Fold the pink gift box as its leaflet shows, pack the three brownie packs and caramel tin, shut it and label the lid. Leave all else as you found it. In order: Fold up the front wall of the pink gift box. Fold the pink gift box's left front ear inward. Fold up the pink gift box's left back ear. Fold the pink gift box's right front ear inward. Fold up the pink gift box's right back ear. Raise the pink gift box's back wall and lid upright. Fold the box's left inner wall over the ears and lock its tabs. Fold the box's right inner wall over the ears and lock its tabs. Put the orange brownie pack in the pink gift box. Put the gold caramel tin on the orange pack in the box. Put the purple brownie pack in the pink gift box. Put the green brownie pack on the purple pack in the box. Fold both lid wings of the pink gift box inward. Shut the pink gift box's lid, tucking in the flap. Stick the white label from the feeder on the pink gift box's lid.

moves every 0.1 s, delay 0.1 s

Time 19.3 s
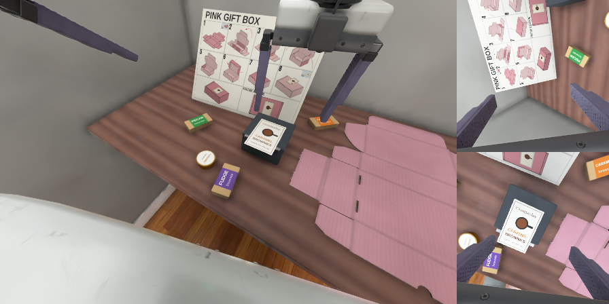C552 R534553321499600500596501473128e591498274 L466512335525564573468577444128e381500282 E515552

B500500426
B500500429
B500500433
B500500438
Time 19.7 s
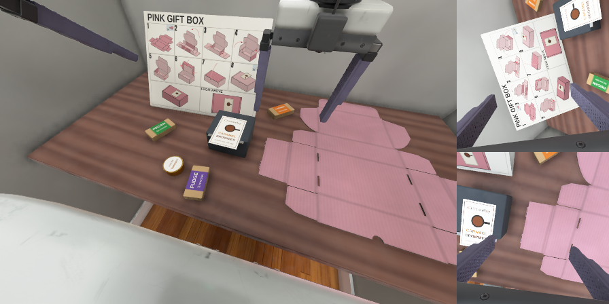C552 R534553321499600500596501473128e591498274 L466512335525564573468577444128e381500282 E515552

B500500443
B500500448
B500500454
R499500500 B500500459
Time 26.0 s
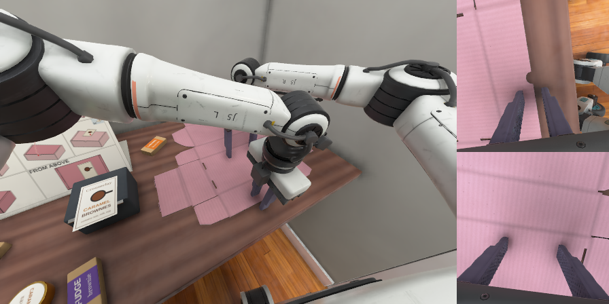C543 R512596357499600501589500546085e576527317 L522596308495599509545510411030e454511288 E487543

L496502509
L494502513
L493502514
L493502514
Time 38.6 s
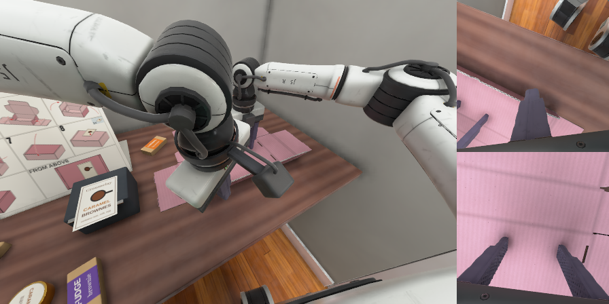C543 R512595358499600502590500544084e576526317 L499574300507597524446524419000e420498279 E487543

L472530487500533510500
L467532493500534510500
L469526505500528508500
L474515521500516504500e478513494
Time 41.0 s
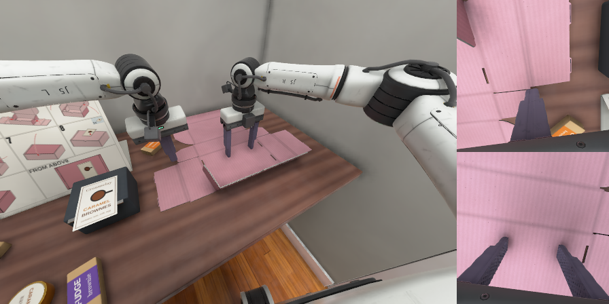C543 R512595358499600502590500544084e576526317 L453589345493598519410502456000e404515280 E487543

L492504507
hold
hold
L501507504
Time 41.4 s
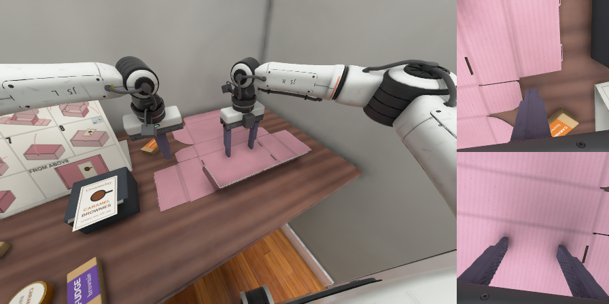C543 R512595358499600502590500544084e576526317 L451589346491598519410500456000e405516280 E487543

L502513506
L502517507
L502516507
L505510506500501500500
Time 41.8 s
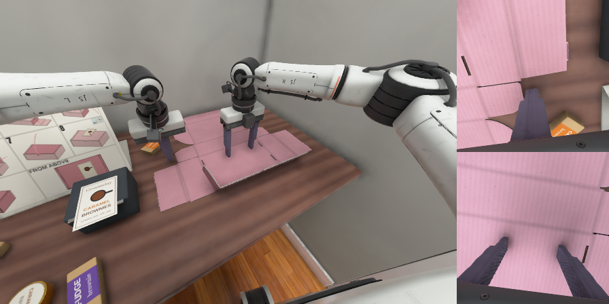C543 R512595358499600501590500544084e576526317 L451595348491598519410500456000e406519282 E487543

L507504505
L509503505
L510503506
L509501505500500499500
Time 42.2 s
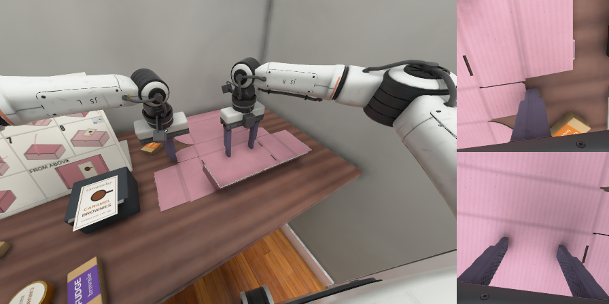C543 R512595358499600502590500544084e576526317 L453595350489598518410498456000e409519284 E487543

L508498505
L509492505
L510486505
L513481506
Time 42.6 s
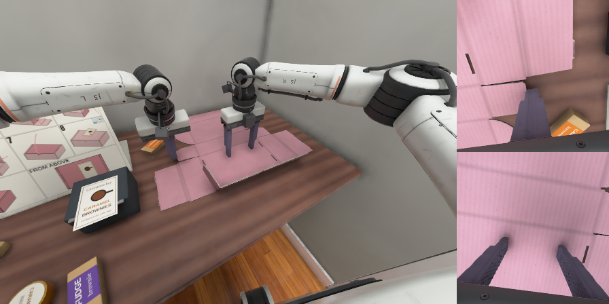C543 R512595358499600501590500544084e576526317 L454592350489598518410498456000e411518284 E487543

L516478507
L521477510502501495500
L525481512503501492500
L530486515505501490500
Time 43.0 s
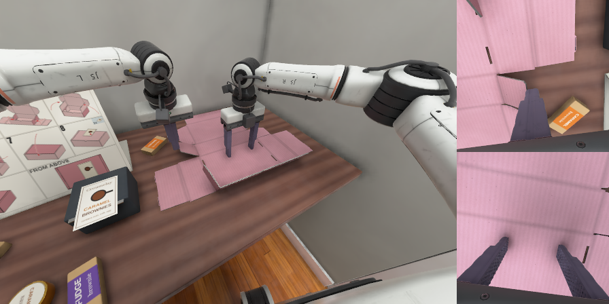C543 R512595358499600501590500544084e576526317 L459581353493598520410503456000e414515285 E487543

L534493517505500489500e506500502
L531499517506500488500e503502502
L531506517507500487500e499510503
L528516515506500487500e495517503
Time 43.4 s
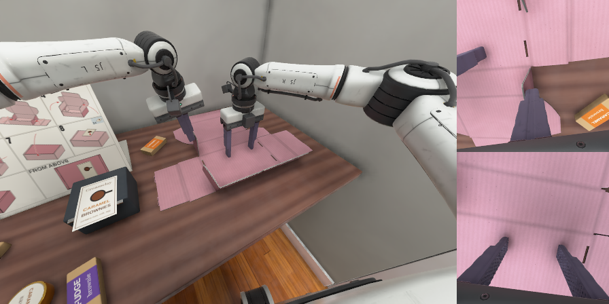C543 R512595358499600501590500544084e576526317 L473580359510595528412522458000e415516286 E487543

L525523514506500487500
L518527511506500488500
L513527505504501489500
L511515491497503493500
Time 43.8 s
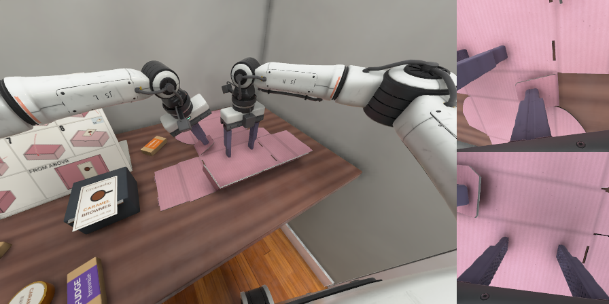C543 R512595358499600501590500544084e576526317 L482590363527590536417540460000e411525286 E487543

L511500477490504496500
L512492471487505497500
L511492472488505498500
L507496483492504499500
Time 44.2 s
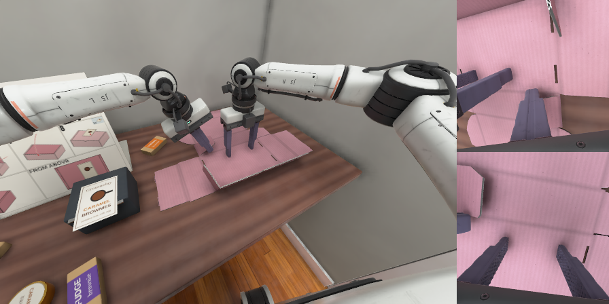C543 R512595358499600501590500544084e576526317 L487588351533592520417538460000e411526286 E487543

hold
hold
hold
hold
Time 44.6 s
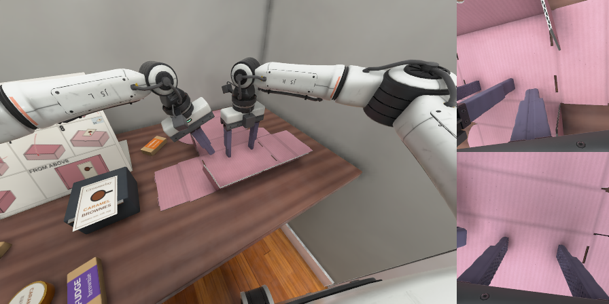C543 R512595358499600501590500544084e576526317 L487588350533593516416537460000e411526286 E487543

hold
hold
L499502502
hold
hold
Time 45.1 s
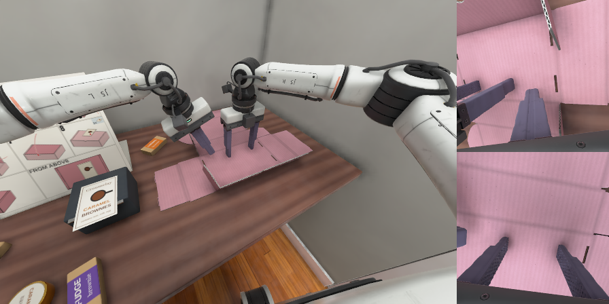C543 R512595358499600501590500544084e576526317 L487588350533593516416537460000e411526286 E487543

hold
R505499497499499499497 L504500499498500503518
R511480497499499500478 L508499497496500506540
R526469501501500503500 L513497494495501509540
R540472501502501504460e542488485 L515497493495501511540
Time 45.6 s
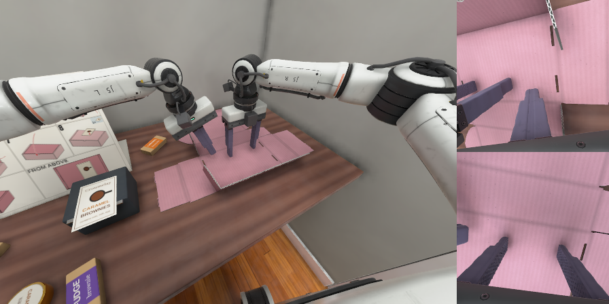C543 R515590356499600500590501545085e582523314 L489587348528595513414531459012e419523288 E487543

R548479502501501504460e545492482 L518501495494500514540
R548481502501501504460 L519505497493500515540
R548481500501501505475 L519510497494500514523
R547483496501501505468 L516516498495500511500
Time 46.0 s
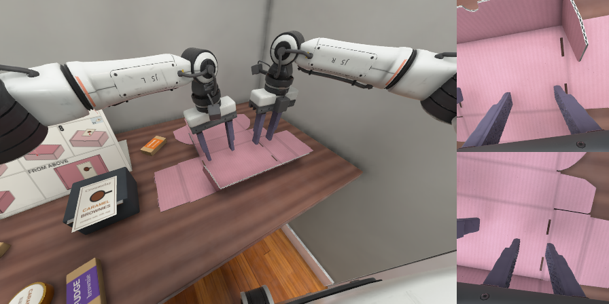C543 R536581357492600503590506543045e601522305 L497588346508600503410509458085e441521291 E487543

R543486485502501504500 L509520499498500506500
R539489474502501504484 L502523500500500502500
R535492466502501504500 L500524500
R533496463502500504494 L500524500
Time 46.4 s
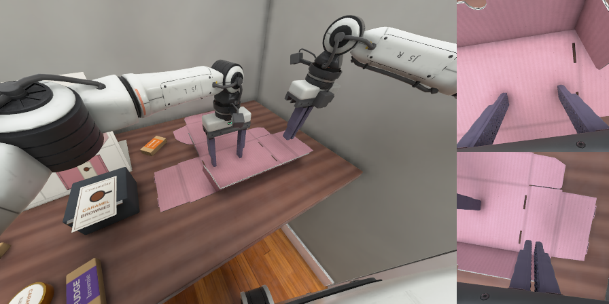C543 R554574349485599507590511542006e619525291 L500595346500600500409500458085e448525292 E487543

R530508466501500503500 L500525500
R525520472501500502500
R513532488500500501500 L500526500
R501537506
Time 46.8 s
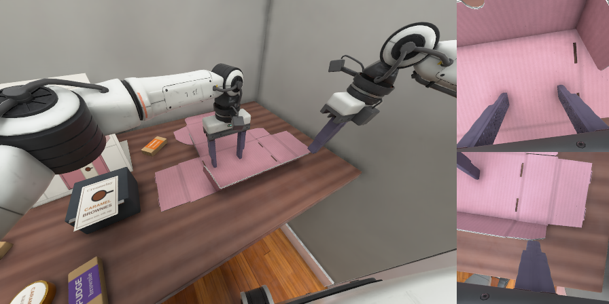C543 R566579335481597511590513542000e630532276 L500596347500600501409500458085e448526293 E487543

R489526524498500500500
R482511535498500501500e482491529
R474503536498500502500e478491533
R468501531499500504500e478493529
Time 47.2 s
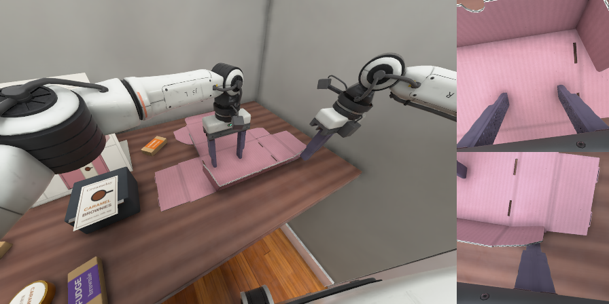C543 R561586345479597509589515542000e624529286 L500595346500600501409500458085e448525293 E487543

R461503520498500504500
R459502511498501504500
R459502497498501505500
R463502484498500505500
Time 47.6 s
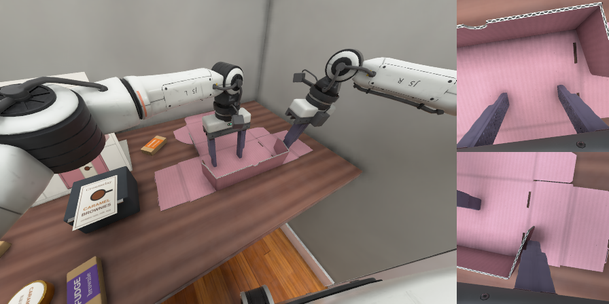C543 R544587351474596506589521541000e615528296 L500595346500600501409500458085e448525293 E487543

R472501475499500504500
R482501477
R488498505496502502500
R492496536493504503500
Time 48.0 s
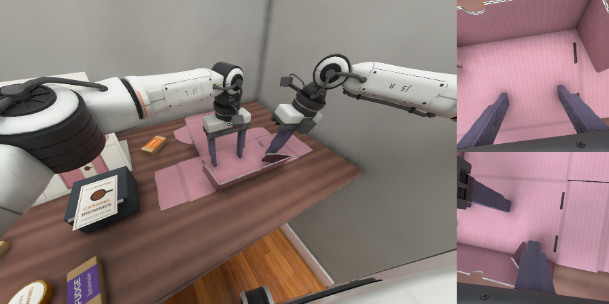C543 R533586342470595506588526540000e614528298 L500595347500600501409500458085e448525293 E487543

R505497550496506500500e478494518
R519499551501507496500
R528500550505508493500
R533503549507508491500
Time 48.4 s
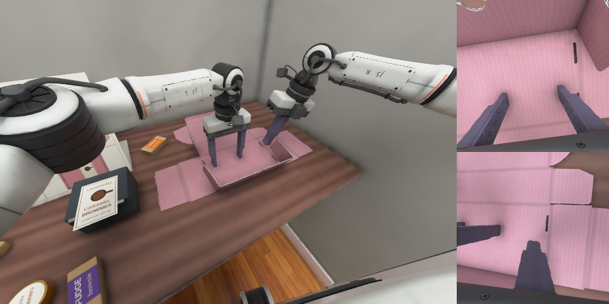C543 R537584362472596505592525531000e606526304 L500595346500600501409500458085e448525293 E487543

R529506551507507491500
R521509553506506491500
R513513555505506491500
R507513552504506493500
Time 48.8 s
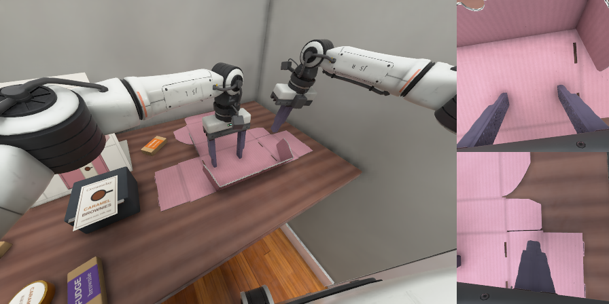C543 R548586383485598516597511524000e595526311 L500595346500600501409500458085e448525293 E487543

R504510533502503496500
R502505514501501498500
hold
hold
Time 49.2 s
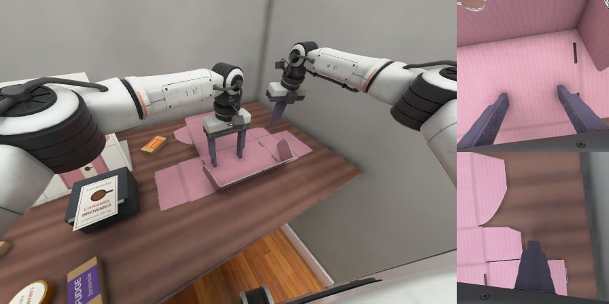C543 R549588394491598518598506520000e587527314 L500595346500600501409500458085e448525293 E487543

hold
hold
R500504503
R500506505
R500506505
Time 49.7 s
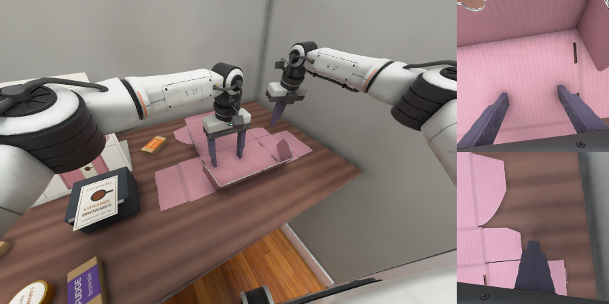C543 R549589394491598519598505520000e587527314 L500595346500600501409500458085e448525293 E487543

hold
hold
R499510502 L500525500
R498516501 L500524500
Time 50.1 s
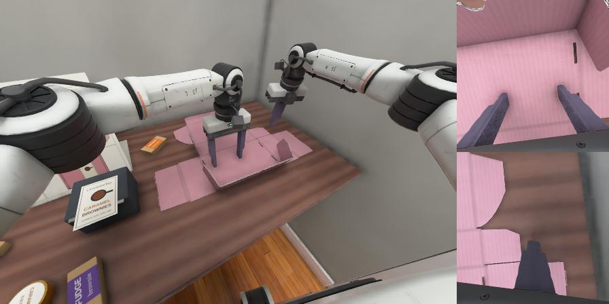C543 R549589394491598519598505520000e587528314 L500595346500600501409500458085e448525293 E487543

R498518500 L500523500
R498516500 L500522500
R496512499
R493506498
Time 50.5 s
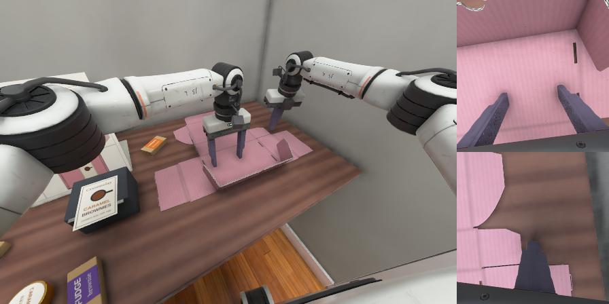C543 R548595393491598519598505520000e588530314 L500595346500600501409500458085e448525293 E487543

R490504497
R490504498
R492502499
R493499499
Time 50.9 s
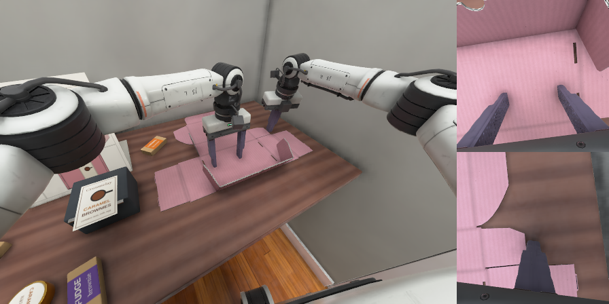C543 R546595393492598520598504519000e587530314 L500595346500600501409500458085e448525293 E487543

R492494499499499501500
R491488498e498490499
R488483497
R485480495
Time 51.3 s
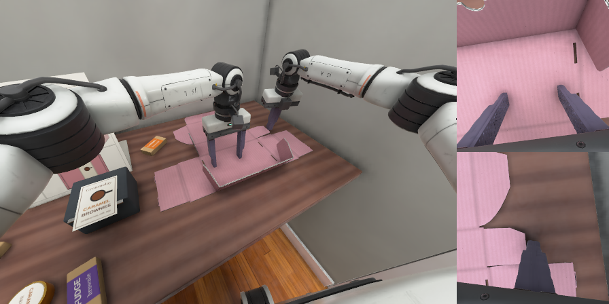C543 R546591392493598520598503519000e587526314 L500595346500600501409500458085e448525292 E487543

R480479493498499504500
R475481490496499507500
R469487488495499510500
R467495486494499511500
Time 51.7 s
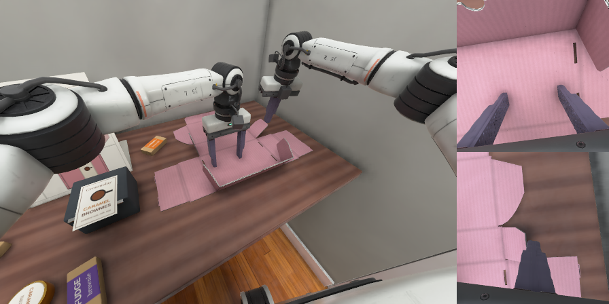C543 R539580389487598518598509519000e585522314 L500595346500600501409500458085e448525293 E487543

R465505486493499512500
R467514486492500513500
R471526488493500513500
R477534491493500512500
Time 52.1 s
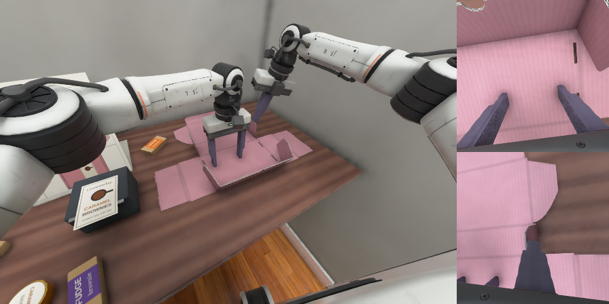C543 R524579382468594509594530518000e586526314 L500595347500600501409500458085e449526293 E487543

R485540496493500510500
R487529498495499509514
R498499502498495500500
R510471507501490491532
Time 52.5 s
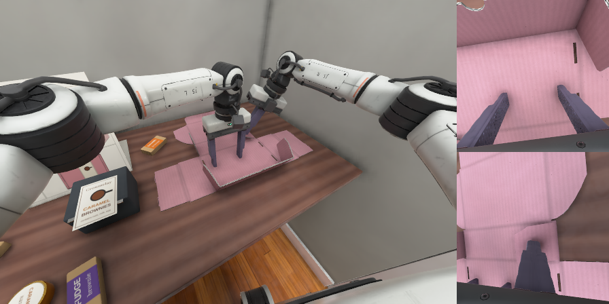C543 R518591379456590501589543516000e585533315 L500595346500600501409500458085e448525292 E487543

R518462514507488486500
R523470518512488485535
R521485518513490487500
R514500515511493491518
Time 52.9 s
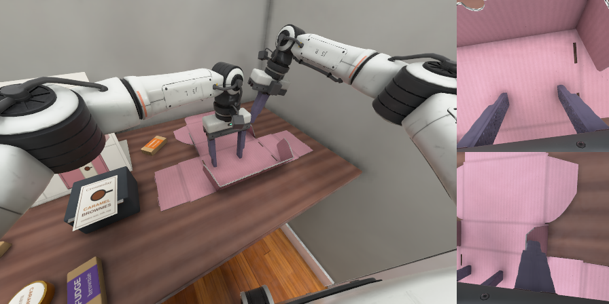C543 R526576385473596507590522536017e579523316 L500595346500600501409500458085e448525293 E487543

R505518512506496496500
R498527508
R496521505
R498509503
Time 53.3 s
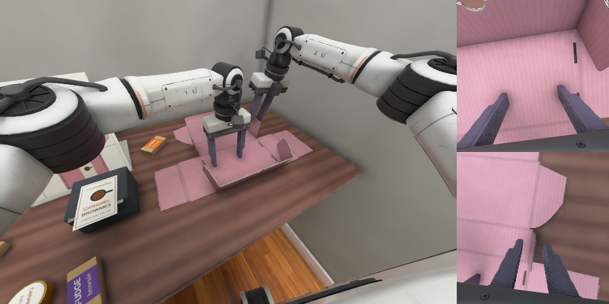C543 R527582388478597513589514542024e580526316 L500595346500600501409500458085e448525292 E487543

hold
hold
hold
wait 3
R500502501e501496499
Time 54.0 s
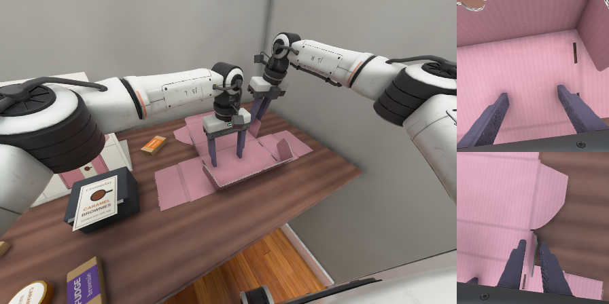C543 R527583388478597513590514542024e580526316 L500595346500600501409500458085e448525293 E487543

hold
hold
hold
R500503502500500500497
hold
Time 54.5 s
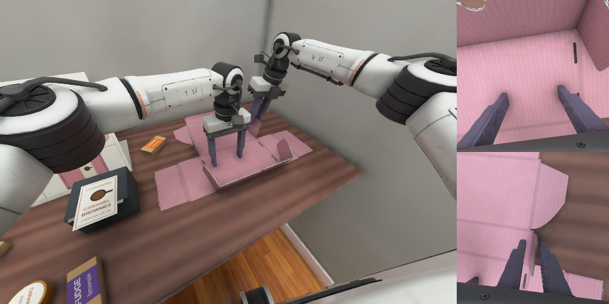C543 R527583388478597513590514542024e580525316 L500595346500600501409500458085e448525293 E487543

hold
hold
hold
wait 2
R500503503499500500497
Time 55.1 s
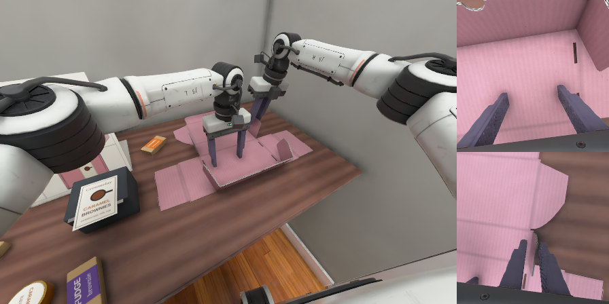C543 R527583388478597513590514542021e581525316 L500595346500600501409500458085e448525293 E487543

hold
R499503502500500500497
hold
R501502502500500499497
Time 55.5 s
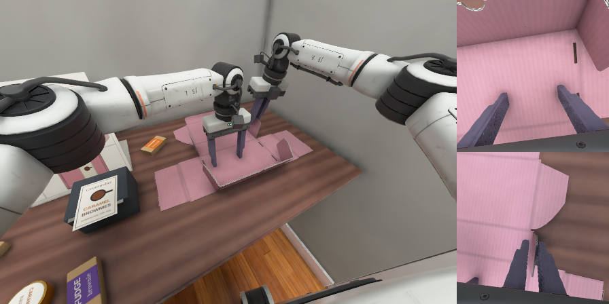C543 R527583388478597514590514542015e580525316 L500595346500600501409500458085e448525293 E487543

hold
R500503502499500500497
hold
R499503502500500500497
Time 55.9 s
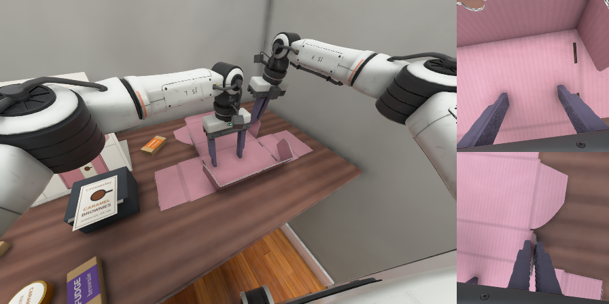C543 R527583388479597513590514542008e580525316 L500595346500600501409500458085e448525293 E487543

R499502502500500500500
hold
R501502502
R502500499501500501500
R505497495502501501500
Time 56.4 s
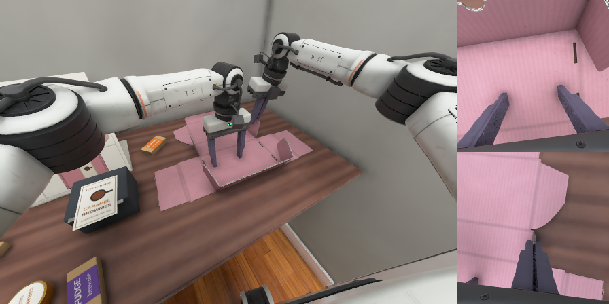C543 R527583388479597514590514542002e582525315 L500595346500600501409500458085e448525292 E487543

R508495489505501503500
R510495485509502504500
R511497482513503505500
R512500480515503505500
